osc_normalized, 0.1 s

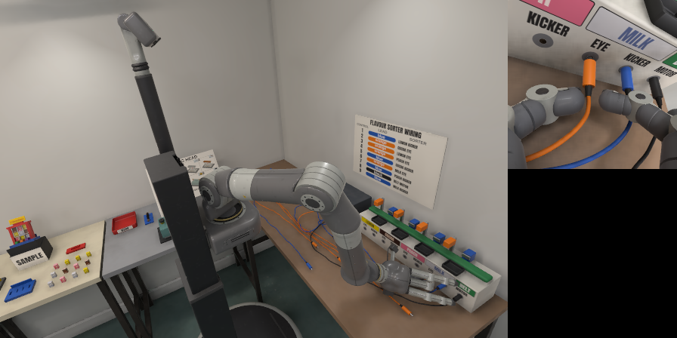R 577 -436 34, 82 -34 -45, -10 -88 47, 13, tips 0 -20 158, 30 100 175, 0 16 160, -30 97 176. Base. Camera -148 -779 882, 36 82 -45, 88 -46 -14

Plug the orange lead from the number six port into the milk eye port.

[0.000, 0.000, 0.000, 0.000, 0.000, 0.000, 0.83, 0.000, 0.000, 0.000, 0.000, 0.014, -0.006, 0.000, 0.000, 0.000, 0.000, 0.028, -0.020, 0.000, 0.000, 0.000]
